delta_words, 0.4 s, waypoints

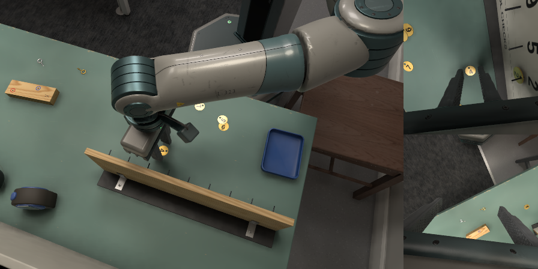R -287 400 548, 0 100 0, 58 0 -82, 128. L -88 598 217, 1 100 1, -40 1 -92, 33. Camera 620, 1 92 39, 100 -1 0

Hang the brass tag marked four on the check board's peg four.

R right 0 tipaway 0 L down 13 tipaway 0
